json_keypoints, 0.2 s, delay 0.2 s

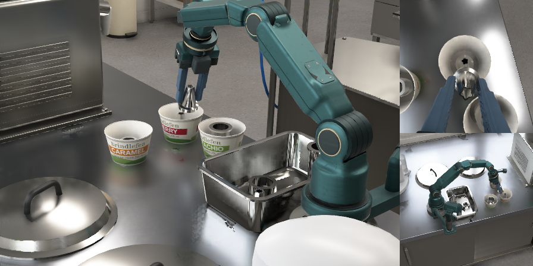R 458 -40 118, 37 -12 -92, -31 -95 0, 31. Camera -610 762 640, 72 -56 -42, -61 -79 2
{"arm": {"points": [413.0, -25.5, 228.1, 465.8, -15.8, 117.7, 449.7, -64.6, 117.7]}}

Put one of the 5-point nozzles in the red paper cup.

{"arm": {"points": [417.6, -24.7, 226.2, 470.3, -19.3, 116.6, 457.6, -58.8, 116.4]}}
